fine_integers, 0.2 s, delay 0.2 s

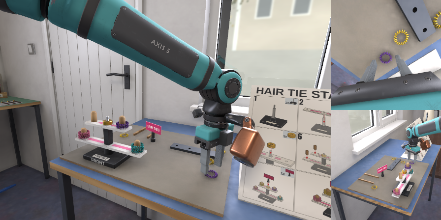R 580 -504 799, 0 0 -100, 87 -50 0, 52. Camera 124 -531 1059, 91 35 -23, 36 -93 3
57998,-50386,79934,27175,15734,-28,5249

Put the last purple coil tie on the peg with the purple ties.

57976,-50407,78174,27176,15734,-26,5249
